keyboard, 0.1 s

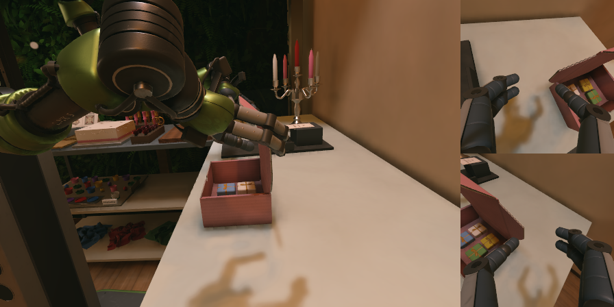R 42 114 389, 72 56 40, 61 -23 -76, 58, tips 0 -38 145, 12 37 146, -12 37 146. L 56 142 820, 60 69 -41, -47 -11 -88, 58, tips 0 38 146, 12 -37 147, -12 -37 147. Base. Camera 331, -3 31 95, 100 8 0

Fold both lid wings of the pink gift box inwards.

R> d4 f3 i3 e2 j3 L> d1 r2 s1
